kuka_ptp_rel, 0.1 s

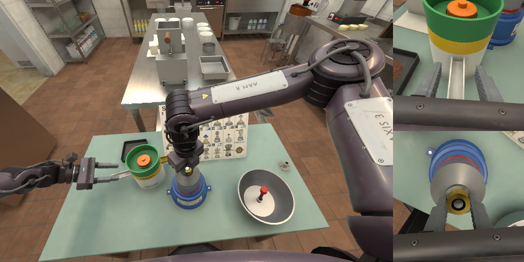R joints 105 12 -108 105 -72 10 145, 401 3 211, 0 0 -100, 61 -80 0, 31. L joints 81 77 -124 89 -11 49 44, 454 299 129, 22 -84 -50, -97 -25 0, 48. Torso joints 749. Base. Camera 134 -4 718, 66 -6 -75, -9 -100 0

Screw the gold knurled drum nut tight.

R: PTP_REL {A1 1.58, A2 -0.44, A3 -1.43, A4 0.31, A5 1.60, A6 1.15, A7 3.94}
R: GRIP(45.7)
L: PTP_REL {A1 0.22, A2 0.13, A3 0.00, A4 0.13, A5 -0.25, A6 0.00, A7 -0.04}
SET_torso({t1 -1.3})
